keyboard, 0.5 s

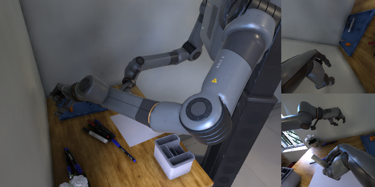R -29 540 670, 41 51 -75, -89 4 -45, 12, tips 17 31 123, 25 59 125, 6 60 124, -14 43 56. L -292 468 582, -66 74 -15, 41 19 -89, 19, tips 17 -22 124, 26 -71 125, 6 -44 75, -13 -40 67. Base. Camera 625, 3 56 83, 100 -5 0

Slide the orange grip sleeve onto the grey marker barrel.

R> a14 r10 w59 k17 e10 l7 x12 L> x1
